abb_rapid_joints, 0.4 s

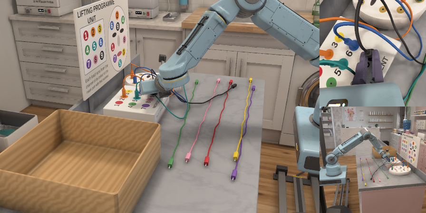R joints 0 52 34 93 -117 85 -74, 680 87 76, 51 -61 -61, -77 -64 0, 11. Torso joints 506. Base. Camera 342 1142 554, 26 -86 -44, -96 -29 0
MoveAbsJ [-0.4,52.0,33.6,93.0,-117.1,85.3,-73.6], vmax, fine, tool0;
g_MoveTo 10.9;
Set_torso [506.5];
Set_base [0.0,0.0,0.0];

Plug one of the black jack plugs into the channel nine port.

MoveAbsJ [-0.4,51.8,33.6,93.5,-117.1,85.3,-73.3], vmax, fine, tool0;
g_MoveTo 25.9;
Set_base [0.0,-0.1,0.0];
